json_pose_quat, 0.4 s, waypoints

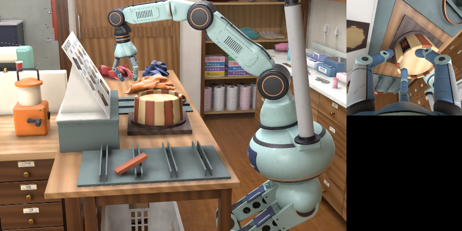R 530 -177 203, -16 -1 -99, -98 -7 16, 55, tips 0 -35 147, 31 18 147, -31 18 147. Base. Camera 366 1737 633, -1 -95 -30, -100 1 0
{"arm": {"position": [0.530, -0.177, 0.203], "rotation": [0.057, 0.728, -0.681, -0.057], "gripper": 0.055, "thumb": [0.000, -0.035, 0.147], "index": [0.031, 0.018, 0.147], "middle": [-0.031, 0.018, 0.147]}, "base": [0.000, 0.000, 0.000]}

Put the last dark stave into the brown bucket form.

{"arm": {"position": [0.524, -0.176, 0.226], "rotation": [0.121, 0.809, -0.573, -0.049], "gripper": 0.057, "thumb": [0.000, -0.036, 0.147], "index": [0.032, 0.018, 0.147], "middle": [-0.032, 0.018, 0.147]}}
